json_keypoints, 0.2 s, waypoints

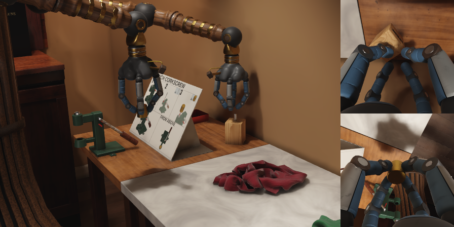R 726 68 261, 0 0 -100, -79 -61 0, 30, tips 0 -27 179, 25 0 178, 0 22 178, -24 -1 179. L 828 550 156, -1 -1 -100, -95 -31 1, 29, tips 0 24 179, 24 0 179, 0 -24 179, -24 0 179. Base. Camera 1671 -1134 699, -54 79 -29, 83 55 -5
{"right": {"points": [726.2, 68.4, 380.5, 746.1, 83.7, 260.6, 706.6, 53.2, 260.5], "thumb": [0.0, -27.2, 178.6], "index": [25.2, -0.1, 178.4], "middle": [0.1, 22.3, 178.1], "ring": [-23.8, -1.5, 179.0]}, "left": {"points": [828.7, 550.6, 275.8, 804.5, 542.2, 156.0, 851.2, 557.7, 155.6], "thumb": [0.0, 24.4, 178.9], "index": [23.9, 0.2, 178.8], "middle": [0.3, -24.3, 178.7], "ring": [-24.4, 0.2, 179.1]}, "base": [0.0, 0.0, 0.000]}

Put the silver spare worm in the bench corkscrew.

{"right": {"points": [726.1, 68.3, 380.8, 740.1, 79.1, 260.8, 712.4, 57.7, 260.7], "thumb": [1.0, -7.2, 167.9], "index": [1.1, -8.0, 164.4], "middle": [1.1, 11.3, 172.1], "ring": [-5.6, -6.2, 169.7]}, "left": {"points": [850.3, 542.0, 283.9, 827.1, 534.3, 163.8, 873.7, 549.8, 163.9], "thumb": [0.0, 23.8, 178.9], "index": [24.0, 0.2, 178.8], "middle": [0.3, -24.5, 178.7], "ring": [-24.5, 0.2, 179.0]}, "base": [0.0, 0.1, 0.000]}
